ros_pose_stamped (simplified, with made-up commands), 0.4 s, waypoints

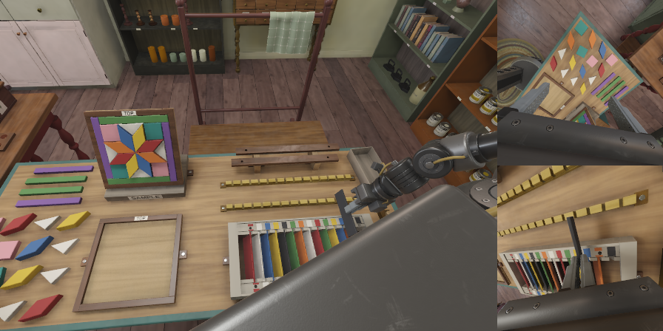R 295 -465 111, 17 29 -94, -34 -88 -34, 5. L 640 515 431, -2 0 -100, 99 11 -2, 110. Camera 141 5 803, 52 -30 -80, -46 -89 3
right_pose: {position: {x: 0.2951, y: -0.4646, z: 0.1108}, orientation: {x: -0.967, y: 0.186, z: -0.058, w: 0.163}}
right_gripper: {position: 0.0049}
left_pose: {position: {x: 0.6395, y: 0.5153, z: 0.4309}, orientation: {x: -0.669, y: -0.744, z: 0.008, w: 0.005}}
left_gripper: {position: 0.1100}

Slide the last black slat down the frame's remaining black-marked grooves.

right_pose: {position: {x: 0.1970, y: -0.4874, z: 0.1062}, orientation: {x: -0.944, y: 0.177, z: -0.090, w: 0.264}}
right_gripper: {position: 0.0000}
left_pose: {position: {x: 0.6400, y: 0.5157, z: 0.4290}, orientation: {x: -0.666, y: -0.746, z: 0.008, w: 0.005}}
